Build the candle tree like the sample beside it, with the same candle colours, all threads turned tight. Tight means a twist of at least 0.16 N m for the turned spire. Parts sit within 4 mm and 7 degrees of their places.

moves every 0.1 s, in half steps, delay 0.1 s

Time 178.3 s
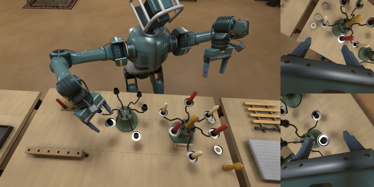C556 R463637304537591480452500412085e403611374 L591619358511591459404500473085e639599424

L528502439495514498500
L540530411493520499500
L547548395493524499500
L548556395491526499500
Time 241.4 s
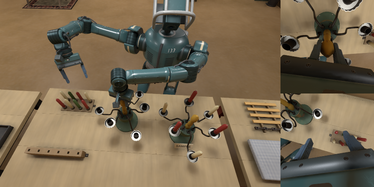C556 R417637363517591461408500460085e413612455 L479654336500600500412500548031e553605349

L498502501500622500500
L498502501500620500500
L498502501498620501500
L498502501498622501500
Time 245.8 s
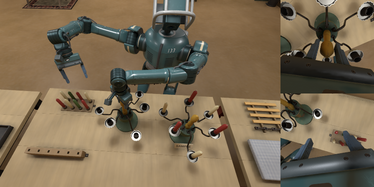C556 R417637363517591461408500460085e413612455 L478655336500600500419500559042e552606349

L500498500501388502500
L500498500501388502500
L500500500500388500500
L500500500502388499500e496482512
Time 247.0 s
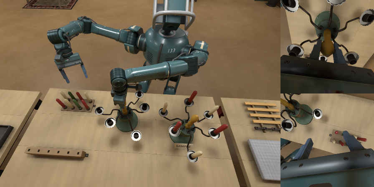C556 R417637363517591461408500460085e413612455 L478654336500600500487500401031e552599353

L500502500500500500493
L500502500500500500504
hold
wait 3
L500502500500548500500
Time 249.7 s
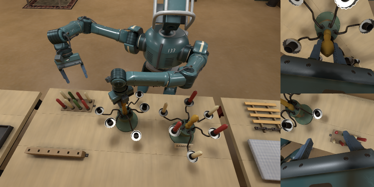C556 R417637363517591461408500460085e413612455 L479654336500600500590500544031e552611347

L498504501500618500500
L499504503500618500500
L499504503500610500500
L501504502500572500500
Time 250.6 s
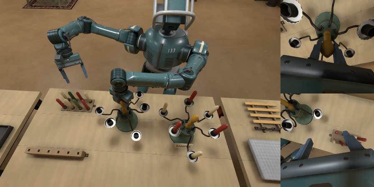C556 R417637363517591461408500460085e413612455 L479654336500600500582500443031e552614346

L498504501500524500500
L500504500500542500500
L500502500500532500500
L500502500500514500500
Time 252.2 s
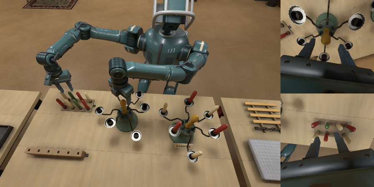C556 R389665361503599490403500475042e414613437 L482639335501600502581500442074e552606349

R451566496517508504500 L547482483509428496500e544472487
R467546498510506504500 L548482485510428498500e547478483
R482530498505504502500 L548482485510426498500
R493514499503502501500 L548484485510424498500
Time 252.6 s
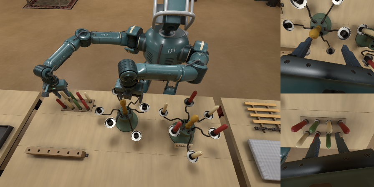C556 R382675361500600499402500480042e416616428 L491635332501600508599500486085e559602347

L546484486509426501500
L545484484510428503500
L545482484510426503500
L545484482508424503500
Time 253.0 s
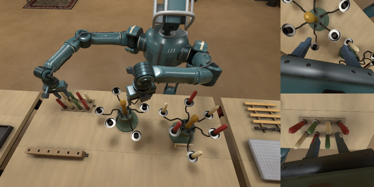C556 R382676360500600500402500480042e416617427 L501632329494599514592500540085e572601342

L545484482509426505500e572488491
L545484482507426506500e574486496
L544484480505426507500e571488500
L544484480506426509500e571490504
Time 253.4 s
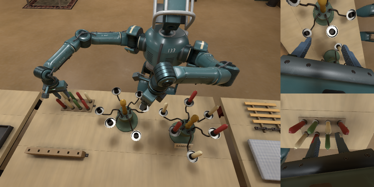C556 R382676360500600500402500480042e416617427 L511629325482598512557500582085e587599340

L543484478504426509500
L545484478504426509500
L545486478501426508500
L547486477499426509500
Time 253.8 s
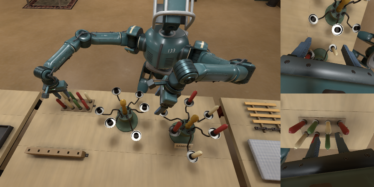C556 R382676360500600500402500480042e416617427 L520625321472596501505500600085e602597341

L549484476499424509500
L549484476499424509500
L549486476497426508500
L551486476494426507500
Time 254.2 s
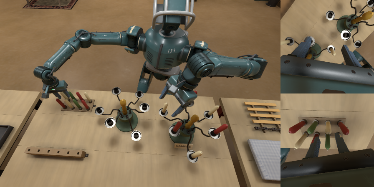C556 R382676360500600500402500480042e416617427 L530622315470594483451500587085e614594345

L551488477494428507500
L546490480496436506500
L538492483495446504500
L528496489496460501500
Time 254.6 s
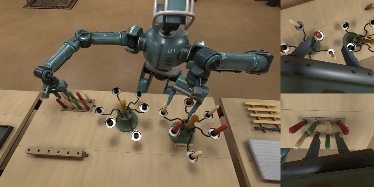C556 R382676360500600500402500480042e416617427 L541620311478591466415499553085e621592350

L517500493498476501500
L507502497500488500500
hold
L500500500
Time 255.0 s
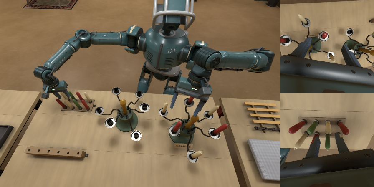C556 R382676360500600500402500480042e416617427 L544620309484591461407499538085e622591351

hold
R500504500
R497524497
R495546493
R495558493
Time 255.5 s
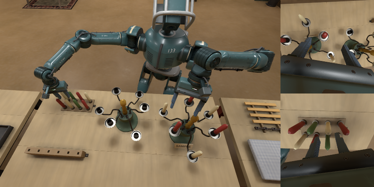C556 R381678360500600500402500480042e416618427 L544619309484591461407500538085e622591351

R497560493500500500496
R499552496
R499540498500500500462
R498526501
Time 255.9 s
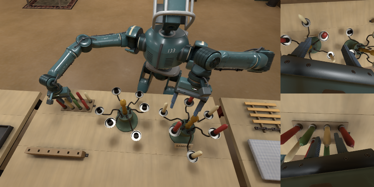C556 R381690359501600500402501480038e416623424 L544620309484591461407500538085e622591351

R500514500
hold
hold
hold
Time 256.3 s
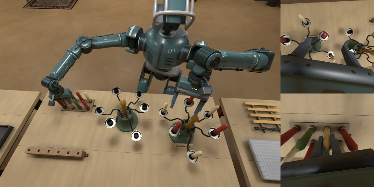C556 R381694359500600500402500480019e416625424 L544619309484591461407500538085e622591351

R500476500
R500446500
R504416500
R510404498500498500500
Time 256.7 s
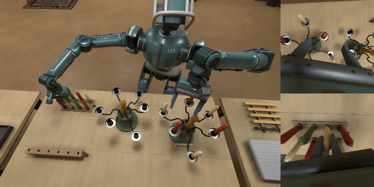C556 R381686359500600500402500480019e416623424 L544620309484591461407500538085e622591351

R523390493500492500500
R539386489500488500500e513444501
R562390484500482500500
R584404479502478499500
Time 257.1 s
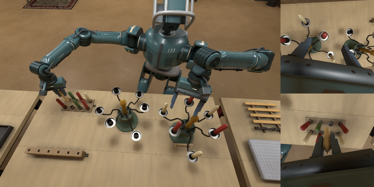C556 R389660357500600499404500472019e418610426 L544619309484591461407500538085e622590351

R604430474502472499500
R613452470500468500500
R620476467500466500500
R622492466500466500500e520480479
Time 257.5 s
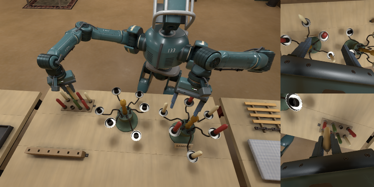C556 R409649351499600500411499454019e421604425 L544620309484591461407500538085e622591351

R611508471500470500500e519484477
R590516477499476498500
R562518484499482498500
R537516490501490497500
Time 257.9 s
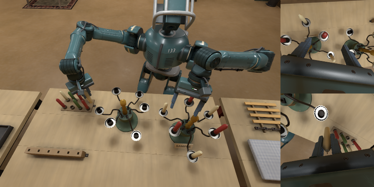C556 R431651346499600500423499436019e424601421 L544619309484591461407500538085e622591351

R517508493
R504504499500498500500
hold
hold
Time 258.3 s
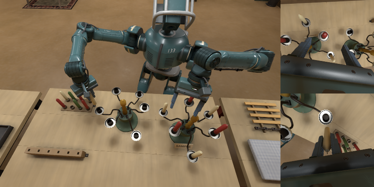C556 R435652345500600500425500434019e425602419 L544619309484591461407500538085e622591351

hold
hold
R513500484
R524502469
R526506464
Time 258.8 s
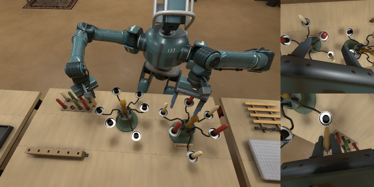C556 R437653341500600500425500434019e427602416 L544619309484591461407500538085e622591351

R519508471
R511514485
R505520496
R500526500
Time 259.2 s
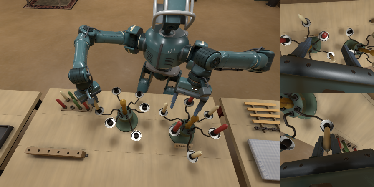C556 R440655338500600500425500434019e429602412 L544620309484591461407500538085e622591351

R498526501
R500518500
R500508500
hold
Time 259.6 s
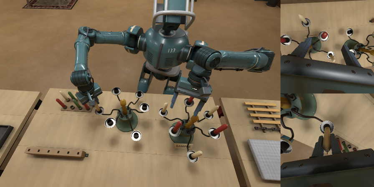C556 R440658338500600500425500434019e428604412 L544619309484591461407500538085e622591351

hold
R500522500
R502536499
R502540499
R502538499
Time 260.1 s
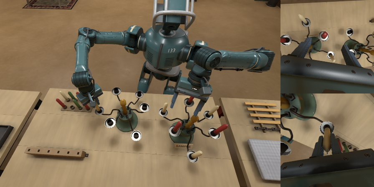C556 R440662338499600500425499434019e428606412 L544619309484591461407500538085e622591351

R500528500
hold
hold
hold
R503516501502500499515
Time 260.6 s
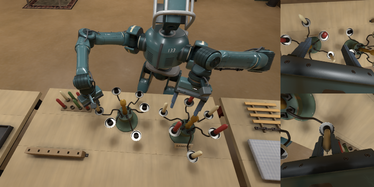C556 R440664337500600499425499434019e427606411 L544619310484591461407500538085e622591351

hold
hold
hold
R500486500e503488503
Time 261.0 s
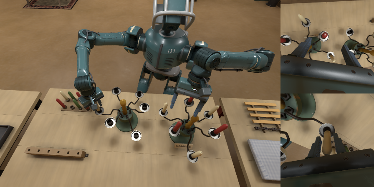C556 R440666338500600500425500434034e427607411 L544620309484591461407500538085e622591351

R500466500e506480504
R500440500e510474504
R500420500
R484422509500504500508
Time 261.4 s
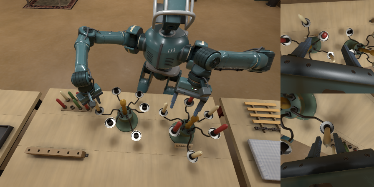C556 R440657338500600500425500434034e428604412 L544620309484591461407500538085e622591351

R452446526500510500500
R421478540500516500500
R402506550500520500500
R395528555500522500500
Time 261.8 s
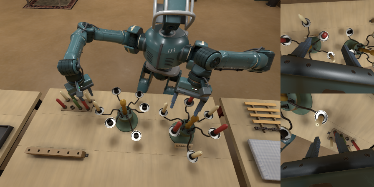C556 R425648345500600500418500442042e425602420 L544619309484591461407500538085e622591351

R395538555500522500500e465522553
R395542555500522500500e471522550
R399544553500520500500
R397546554500520500500
